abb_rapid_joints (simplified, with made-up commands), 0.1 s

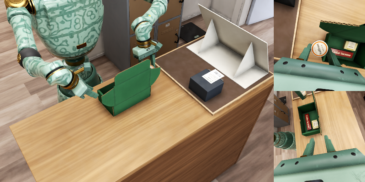R joints 76 16 -22 53 119 -137 -16, 622 -173 208, 1 58 -81, 100 0 1, 33. L joints 89 33 -83 94 103 -105 96, 557 155 123, 25 2 -97, 4 -100 -1, 52. Torso joints 347. Base. Camera 1380 -480 1052, -57 39 -72, 57 82 0
T_ROB_R: MoveAbsJ [76.0,15.9,-21.8,53.0,118.7,-137.1,-15.9], v10, fine, tool0;
T_ROB_R: g_MoveTo 33.5;
T_ROB_L: MoveAbsJ [88.6,32.9,-83.0,93.9,103.3,-104.9,95.7], v10, fine, tool0;
T_ROB_L: g_MoveTo 52.1;
Set_torso [347.1];
Set_base [0.0,0.0,0.0];

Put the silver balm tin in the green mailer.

T_ROB_R: MoveAbsJ [75.9,15.9,-21.8,53.0,118.8,-137.1,-15.9], v10, fine, tool0;
T_ROB_L: MoveAbsJ [89.0,22.8,-83.6,84.7,102.1,-104.4,96.4], v500, fine, tool0;
T_ROB_L: g_MoveTo 47.4;
